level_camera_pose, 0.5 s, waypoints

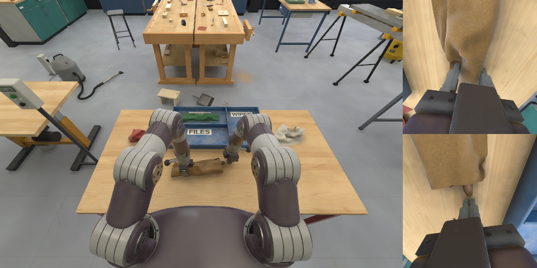R 170 868 461, 0 100 1, -21 -1 98, 5. L -91 863 397, 0 100 0, 0 0 -100, 46. Base. Head 0 52. Camera 1687, 0 79 61, 100 0 0
R543717365500600501479499598005 L477716349500600500500500400046 B500500500 E500500

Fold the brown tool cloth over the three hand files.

R540717365500600501479499598002
